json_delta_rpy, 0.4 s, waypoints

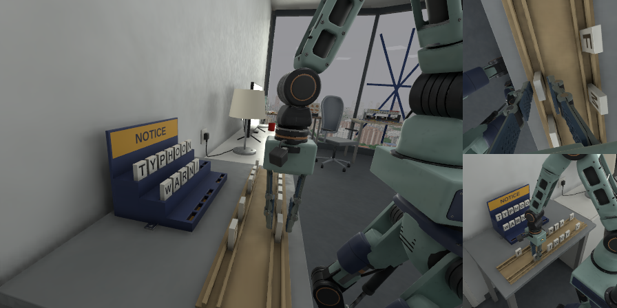R 354 124 50, -1 1 -100, 100 -2 -1, 30. Base. Camera 392 544 312, 18 -94 -28, -98 -21 6

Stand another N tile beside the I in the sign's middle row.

{"arm": {"position": {"x": -0.3, "y": -0.1, "z": -0.9}, "grip": 0.00}, "base": {"forward": -0.1, "left": 0.0, "turn_left": 0.0}}
